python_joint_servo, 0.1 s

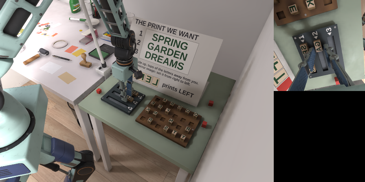R joints -20 42 16 116 -26 26 -79, 392 235 42, 0 -1 -100, -71 -70 0, 28. Torso joints 355. Base. Camera 316 -364 673, 14 69 -71, 98 -21 -1
arm.servo_j([-0.348, 0.734, 0.277, 2.019, -0.452, 0.448, -1.379])
arm.gripper.move(0.028)
torso.move(0.355)
base.move(0.000, 0.000, 0.000)

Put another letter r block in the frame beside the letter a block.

arm.servo_j([-0.325, 0.698, 0.300, 2.026, -0.439, 0.479, -1.395])
